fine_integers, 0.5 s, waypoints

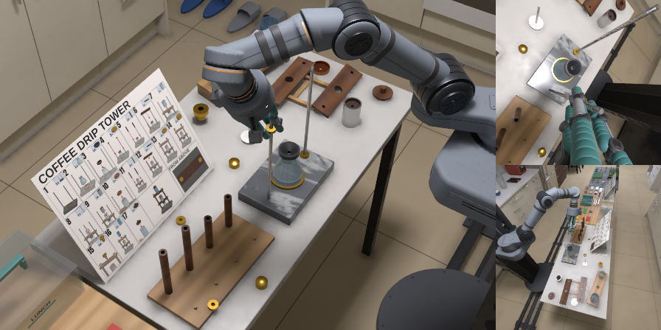R 489 262 278, -6 -46 -89, -11 -88 47, 23. Base. Camera -74 1193 1369, 37 -55 -74, -83 -56 0
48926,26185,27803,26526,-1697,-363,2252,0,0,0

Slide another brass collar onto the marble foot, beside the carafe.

49014,26237,11824,26541,-1670,-380,1845,0,28,0
